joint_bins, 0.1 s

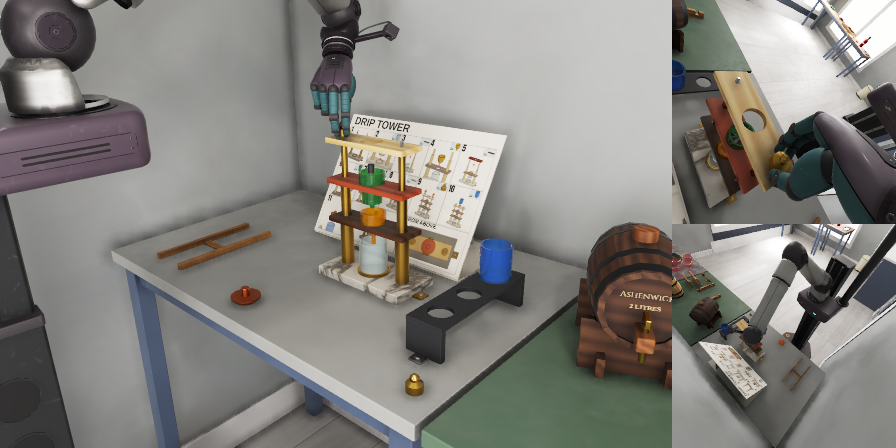R joints 7 56 22 73 145 -91 -18, 547 -28 298, 0 -1 -100, -76 -65 1, 19, tips 16 30 124, 23 64 125, 6 63 125, -10 43 56, -22 41 51. Torso joints 859. Base. Camera -166 -886 526, 58 73 -36, 77 -64 -4

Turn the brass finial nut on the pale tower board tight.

128 127 129 130 126 130 125 61 128 126 128 128 130 128 128 130 128 128 128 128 128 128 128 128 128 128 128
